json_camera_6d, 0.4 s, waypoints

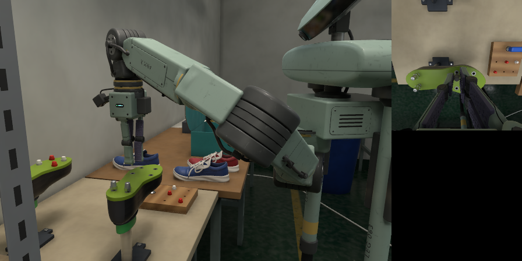R -149 57 703, 0 98 21, 26 -20 95, 12. Camera 420, 0 -98 -21
{"arm": {"position": [-0.149, 0.057, 0.703], "rotation": [-0.967, -0.055, 0.250, 0.256, -0.200, 0.946], "gripper": 0.012}}

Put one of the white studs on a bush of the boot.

{"arm": {"position": [-0.149, 0.075, 0.707], "rotation": [-0.967, -0.055, 0.250, 0.256, -0.200, 0.946], "gripper": 0.008}}
